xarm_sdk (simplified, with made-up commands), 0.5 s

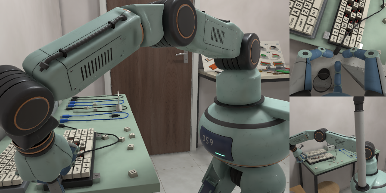R 588 79 888, -22 -51 -83, -86 50 -8, 26, tips 0 -21 131, 18 10 131, -18 11 131. Base. Camera 646 564 1173, -48 -85 -23, -87 49 -2
arm.set_servo_cartesian([587.6, 79.4, 888.1, -174.5, -33.0, -123.0])
arm.set_gripper_position(158)
arm.move_thumb(0.0, -21.2, 131.3)
arm.move_index(18.5, 10.5, 131.0)
arm.move_middle(-18.1, 10.7, 131.0)
base.move(0.0, 0.0, 0.0)

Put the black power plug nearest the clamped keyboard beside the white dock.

arm.set_servo_cartesian([581.9, 68.4, 868.2, -172.1, -37.1, -123.2])
arm.set_gripper_position(168)
arm.move_thumb(0.0, -21.2, 132.3)
arm.move_index(19.0, 11.3, 132.7)
arm.move_middle(-18.9, 11.5, 132.8)
